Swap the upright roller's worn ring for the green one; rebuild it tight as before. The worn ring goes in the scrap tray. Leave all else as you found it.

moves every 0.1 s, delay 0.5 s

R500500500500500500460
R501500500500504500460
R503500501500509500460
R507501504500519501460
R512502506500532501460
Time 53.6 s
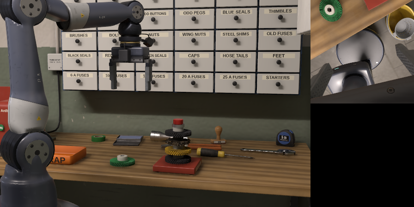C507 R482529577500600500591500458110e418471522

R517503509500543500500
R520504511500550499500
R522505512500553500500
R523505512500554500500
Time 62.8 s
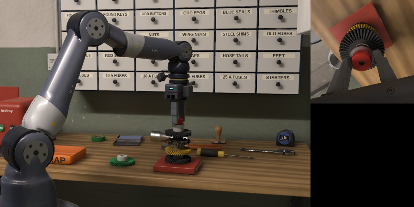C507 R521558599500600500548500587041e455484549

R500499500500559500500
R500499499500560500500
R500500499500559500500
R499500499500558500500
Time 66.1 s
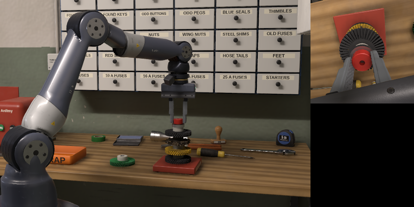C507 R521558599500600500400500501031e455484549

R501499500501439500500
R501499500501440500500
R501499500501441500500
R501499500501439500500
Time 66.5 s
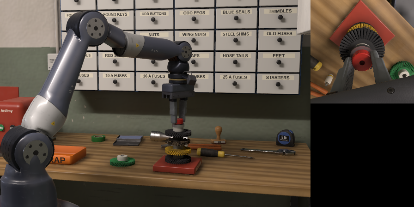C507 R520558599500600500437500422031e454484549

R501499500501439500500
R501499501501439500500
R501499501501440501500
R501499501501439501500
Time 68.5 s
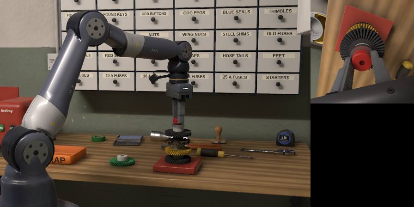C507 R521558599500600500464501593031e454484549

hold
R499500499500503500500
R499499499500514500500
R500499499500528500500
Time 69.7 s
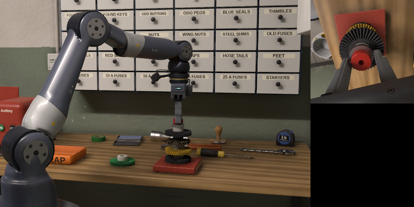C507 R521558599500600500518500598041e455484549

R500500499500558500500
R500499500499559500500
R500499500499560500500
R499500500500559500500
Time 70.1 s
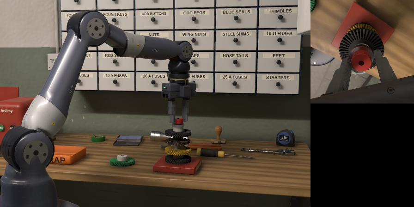C507 R521558599500600500582500557041e455484549

R499500499500560500500
R500499499500559500500
R500499499500560500500
R499499499500559500500
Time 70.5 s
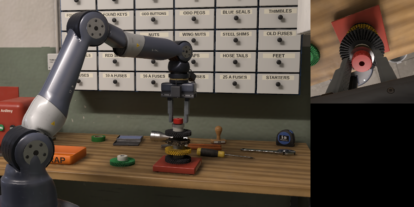C507 R521558599500600500592500461041e455484549

R499499499500560500500
R500500500500560500500
R500500500500560500500
R500499499499560500500
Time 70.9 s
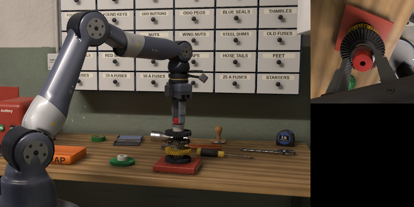C507 R521558599500600500538500408041e455484549

R499499499499560500500
R499500500500559500500
R500499500500559499500
R500499499500558499500
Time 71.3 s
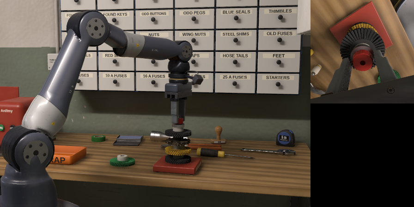C507 R521558599500600500443500418041e455484549

R499499499500549500500
R499500499500536500460
R500500499500520500500
hold
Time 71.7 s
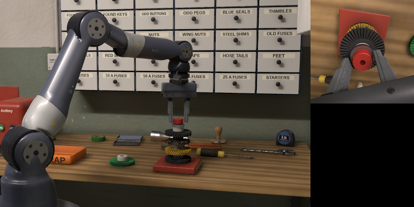C507 R521558599500600500400500494041e455484549

hold
R500499500500497500500
R500499500500486500500
R500499500500472500500
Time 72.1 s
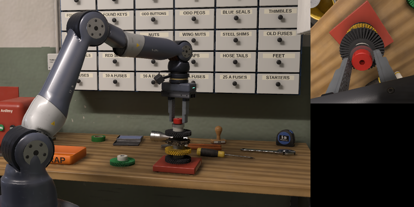C507 R521558599500600500421500561036e454484549

R500499499500457500500
R500499499500447500500
R500499499500441500500
R500499499500440500500
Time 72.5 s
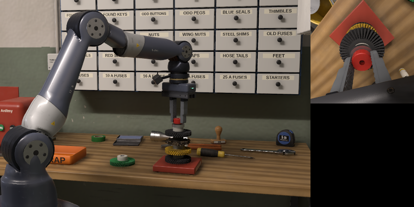C507 R521558599500600500424500565031e455484549

R500499499500440500500
R501499499501440500500
R501499499501441500500
R501499500500440500500
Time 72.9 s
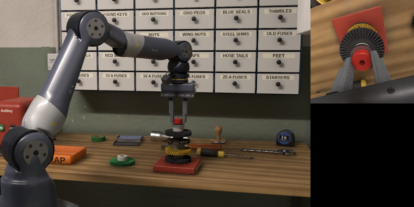C507 R521558599500600500402500522031e454484549

R501499500500440500500
R501499500501440500500
R501499500501441500500
R501499500501440500500
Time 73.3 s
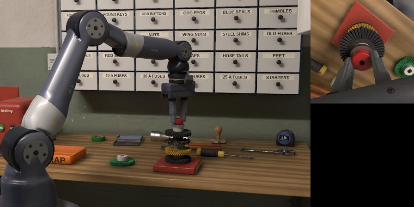C507 R520558599500600500429500430031e454484549

R501499500501440500500
R501499501501441500500
R501499501501441500500
R501499501501440501500
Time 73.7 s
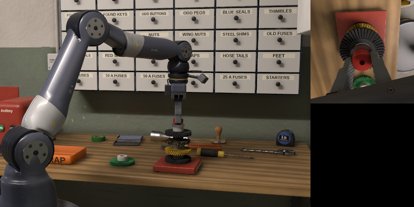C507 R520558599500600500511500401031e454484549

R501499501501441501500
R501499501501440500500
R500499501501441500500
R500499501501440501500
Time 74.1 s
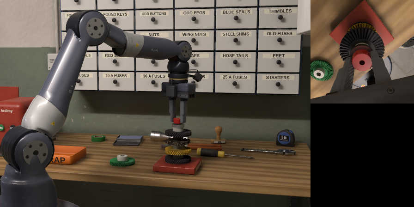C507 R520558599500600500584499446031e454484549

R500499501501441501500
R500499501500440500500
R500499500500441500500
R500499500501442500500
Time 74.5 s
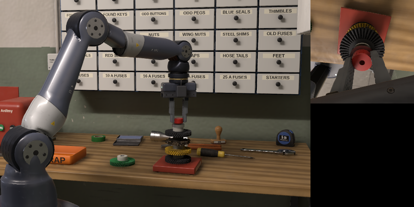C507 R521558599500600500598500521031e454484549

R500499500501452500500
R500499500500463500500
R500499500500479500500
hold
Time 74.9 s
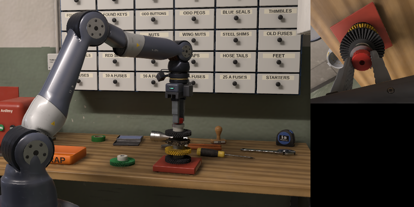C507 R521558599500600500535500594031e454484549

hold
hold
R500499500500500500510
hold
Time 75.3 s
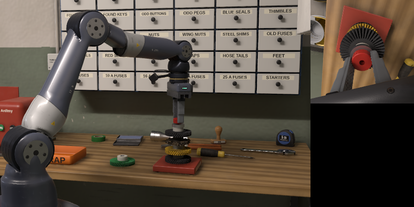C507 R521558599500600500469500595031e454484549

hold
hold
R499500499500508500500
R499500499500521500500
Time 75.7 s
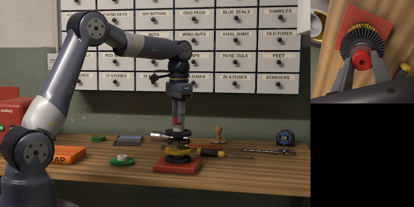C507 R521558599500600500458500591031e454484549

R499499499500536500500
R500499499500549500500
R500499500500557500500
R500500500500559500500
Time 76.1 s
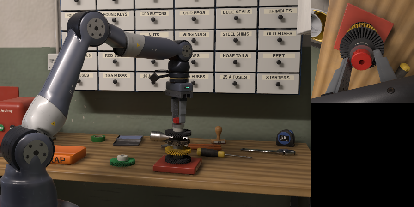C507 R521557599500600500458501591041e455484549

R499500499500559500500
R499500499500559500500
R500499499500559500500
R500499499499559500500
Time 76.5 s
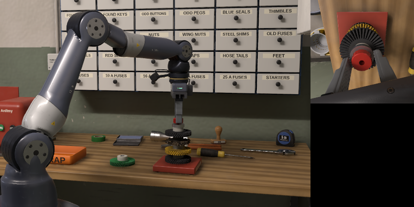C507 R521557599500600500496500600041e455484549

R500499499499559500500
R499500500500559500500
R499500500500560500500
R499499499500559500500
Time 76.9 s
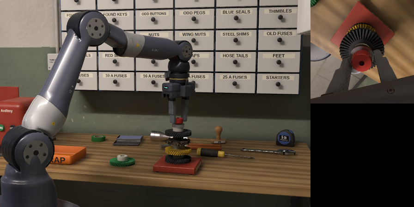C507 R521558599500600500582500557041e455484549

R500499499500560500500
R500499499500560500500
R500500500500559500500
R499500500500560500500
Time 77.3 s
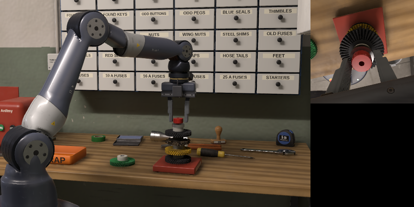C507 R521558599500600500596500472041e455484549

R499499499499560500500
R500499499499560500500
R500500500500560500500
R499500500500560500500
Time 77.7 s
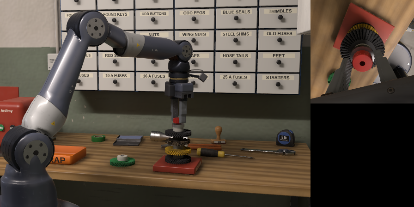C507 R521557599500600500539500408041e454484549

R499499499500559500500
R500499499500559499500
R500499499500560499500
R499499500500559500500
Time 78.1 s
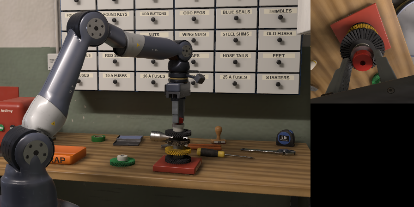C507 R521557599500600499452499412041e455484549

R499499500500553500500
R500500499500543500500
R500500499500529500460
R500500499500512500500
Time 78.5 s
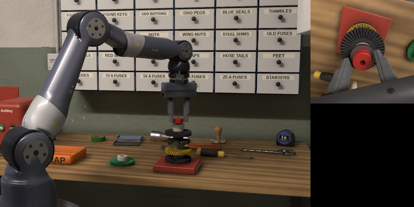C507 R521557599500600500401500483041e455484549

hold
hold
hold
hold
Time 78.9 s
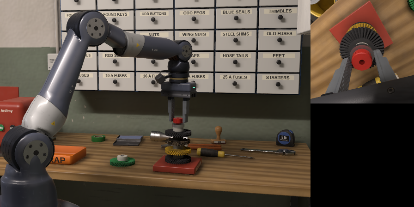C507 R521557599500600500418500557041e454484549

R500499499500493500500
R500499499500480500500
R500499499500464500500
R500499499500451500500
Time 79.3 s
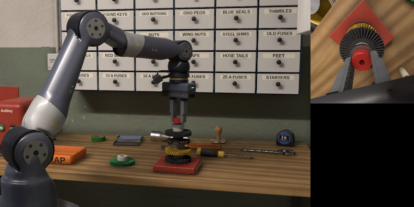C507 R521558599500600500425500566030e455484549

R500499499500443500500
R500499499500440500500
R500499499501440500500
R501499499501441500500
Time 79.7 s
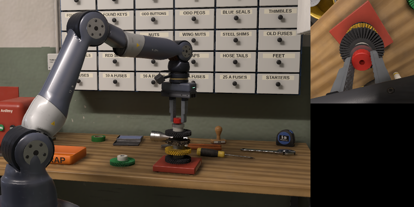C507 R521558599500600500416500555030e455484549

R501499499500440500500
R501499499500440500500
R501499499501440500500
R501499500501441500500
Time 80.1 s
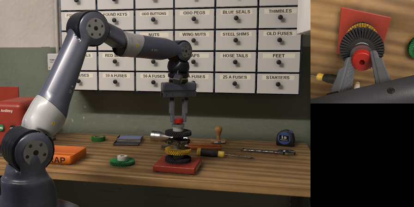C507 R520557599500600500406500467030e454484549

R502499500500441500500
R502499500501441500500
R502499500501439500500
R502499501501440500500
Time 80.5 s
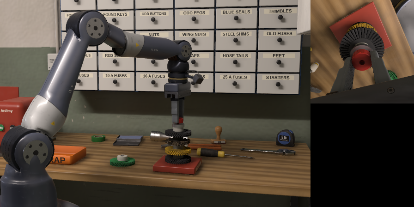C507 R520557599500600500467500406030e454484549

R501499501501441500500
R501499501501440500500
R501499501501441501500
R501499501501441501500
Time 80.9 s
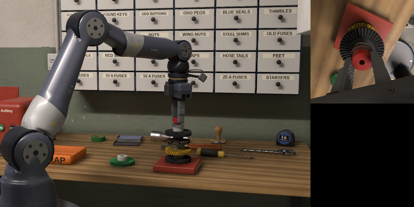C507 R520557599500600499553500415030e454484549

R501499501501440501500
R500499501501441501500
R500499501501440501500
R500499501500440501500
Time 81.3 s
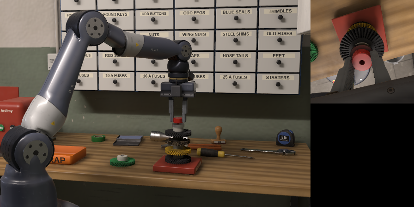C507 R520557598501600499597499477030e454483549

R500499501500439500500
R499499501500439500500
R499499500500447500500
R499499500500457500500
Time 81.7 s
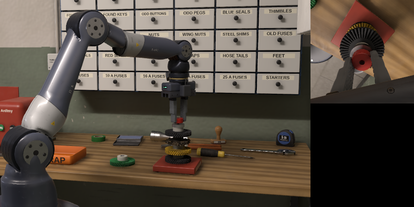C507 R521557599500600500572500569030e454484549

R499499500500472501500
R499499500500487501500
hold
hold
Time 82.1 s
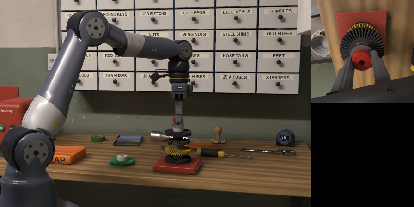C507 R521557599500600500491500600030e454484549

hold
hold
R499499500501500500510
hold
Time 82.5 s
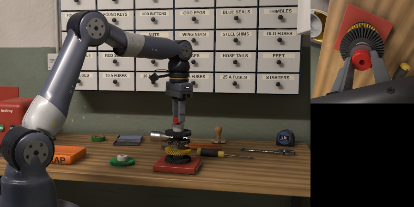C507 R521557599500600500458500591030e454484549

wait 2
R500500499500507500500
R500500499500520500500
R500499499500536500500
R500499499500550500500
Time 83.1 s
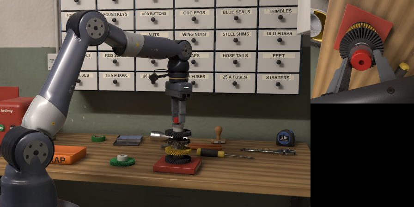C507 R521557599500600500458500591040e454483549

R499499499500557500500
R499500499500560500500
R499500500500560500500
R500499500500559501500
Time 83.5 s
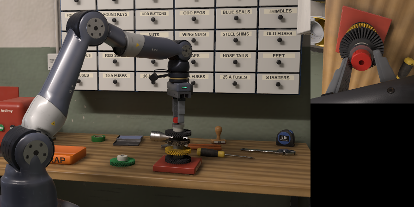C507 R521557599500600500478500598040e454484549

R500499499500559501500
R500500499499560500500
R499500499499560500500
R499499500500560500500
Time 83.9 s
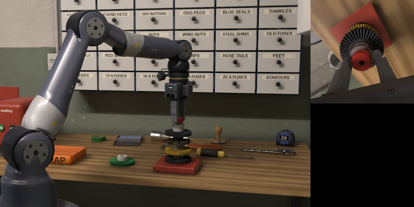C507 R521557599500600500559500581040e454483549

R500499499500559500500
R500499499500559500500
R500500499500560500500
R499500500500560500500
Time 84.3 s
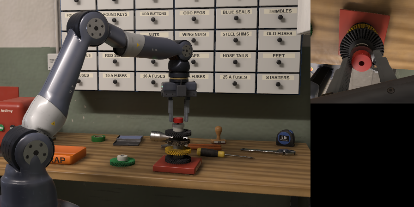C507 R521557599500600500599500517040e455484549

R499499500500560500500
R500499499500561500500
R500499499500559500500
R500500499500559500500
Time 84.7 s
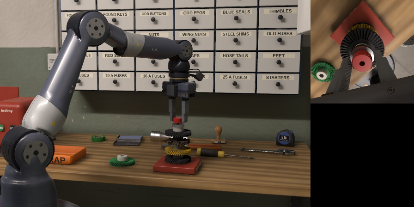C507 R521557599500600500575500434040e454484549

R499500500499560500500
R499499499499560500500
R500499500500560500500
R500499499500560500500
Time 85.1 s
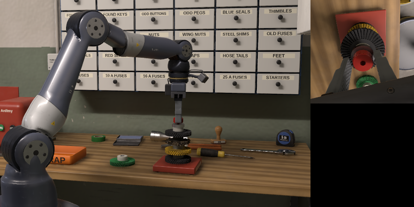C507 R521557599500600500494500400040e454484549

R500500499500560500500
R499500500500559499500
R499499500500553499500
R499499499500542500500
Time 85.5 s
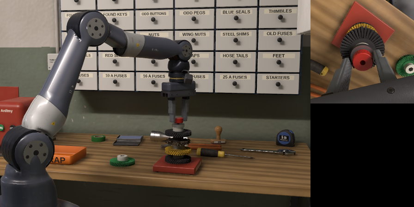C507 R521557599500600499413500450040e455484549

R500500499500528500460
R500500499500513500500
hold
hold
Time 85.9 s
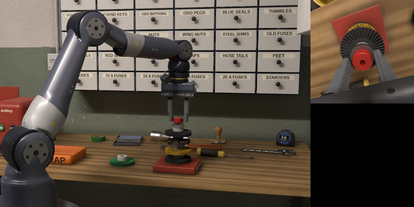C507 R521557599500600500404500527040e454484549

hold
hold
R500499499500493500500
R500499499500482500500
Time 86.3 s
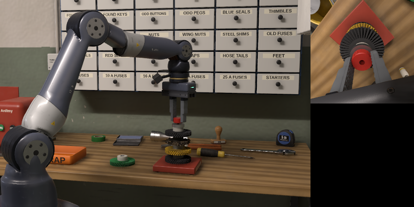C507 R521557599500600500425500566031e454484549

R500499499500469500500
R500499499500457500500
R500499499500450500500
R500499499500448500500
R500499499500448500500
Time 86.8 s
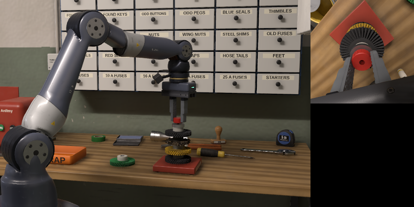C507 R521557599500600500420500560030e454484549

R500499499500447500500
R501499499501447500500
R501499499501448500500
R501499499500448500500
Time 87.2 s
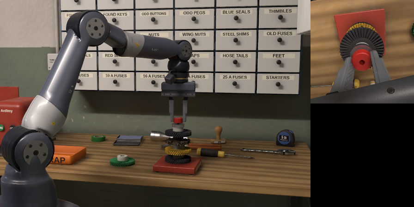C507 R521557599500600500400500508030e454484549

R501499499500448500500
R501499500500449500500
R501499500501448500500
R501499500501453500500
